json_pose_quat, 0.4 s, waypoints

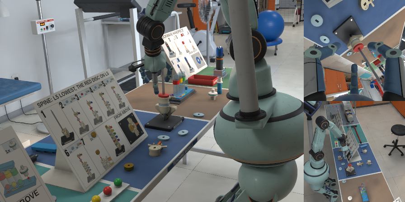R 307 18 200, 16 -40 -90, 38 -82 43, 71, tips 0 -43 147, 37 22 147, -38 22 146. Base. Camera -329 1204 590, 46 -83 -32, -88 -47 -5
{"arm": {"position": [0.307, 0.018, 0.200], "rotation": [0.219, 0.952, 0.210, 0.035], "gripper": 0.071, "thumb": [0.000, -0.043, 0.147], "index": [0.037, 0.022, 0.147], "middle": [-0.038, 0.022, 0.146]}, "base": [0.000, 0.000, 0.000]}

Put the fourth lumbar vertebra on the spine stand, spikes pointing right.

{"arm": {"position": [0.348, 0.060, 0.278], "rotation": [0.173, 0.859, 0.462, 0.138], "gripper": 0.072, "thumb": [0.000, -0.044, 0.147], "index": [0.038, 0.022, 0.147]}}
